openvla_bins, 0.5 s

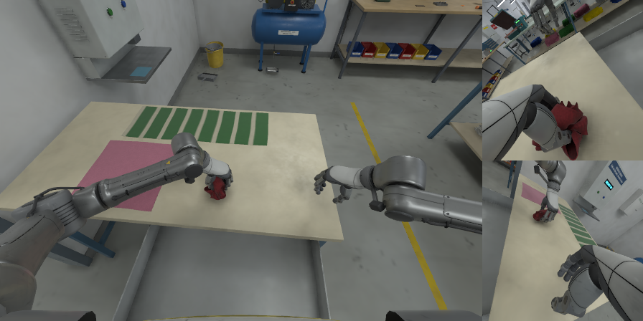R 286 113 661, -1 64 77, -72 -54 44, 40, tips 14 22 135, 25 79 135, 7 78 135, -11 79 131. L -88 103 764, -16 66 74, -96 6 -26, 19, tips 16 -33 134, 25 -68 135, 7 -69 135, -11 -64 131. Base. Head 0 50. Camera 1506, 0 -64 -77

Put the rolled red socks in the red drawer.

128 128 128 128 128 128 98 128 128 128 128 128 128 128 128 128 128 128 128 102 132 80 140 125 88 43 128 128 128 128 128 128 128 129 128 128 129 128 128 128 128 128 128
